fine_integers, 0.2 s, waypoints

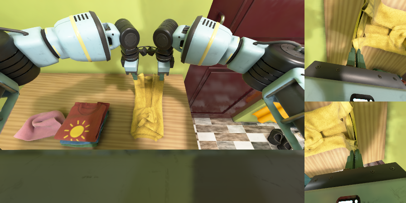R 574 -48 122, 11 -1 -99, 99 -2 11, 3. L 579 87 122, 11 1 -99, -99 2 -11, 4. Base. Head 0 56. Camera 178 0 485, 56 0 -83, 0 -100 0
57409,-4778,12188,21815,21458,1059,341,57906,8704,12151,-21428,21822,-1102,430,0,0,0,0,9757

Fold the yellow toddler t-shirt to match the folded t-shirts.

54668,-4778,13883,21632,21274,1429,127,55164,8804,13746,-21244,21633,-1465,624,-10,-17,-4,0,9735
